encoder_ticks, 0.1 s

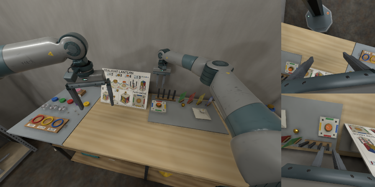R joints 94 31 -95 55 -86 90 -132, 779 -319 152, -1 0 -100, 40 91 0, 34. L joints 104 32 -83 114 -73 98 -96, 510 116 281, 0 0 -100, 0 100 0, 128. Torso joints 725. Base. Camera 142 -18 612, 77 -16 -62, -21 -98 0
3116,2395,971,2676,1074,3069,550,34,3233,2418,1101,3349,1215,3163,953,128,725,0,0,2048

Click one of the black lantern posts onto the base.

3114,2393,969,2671,1069,3065,548,34,3233,2418,1101,3349,1215,3163,953,128,725,0,0,2048
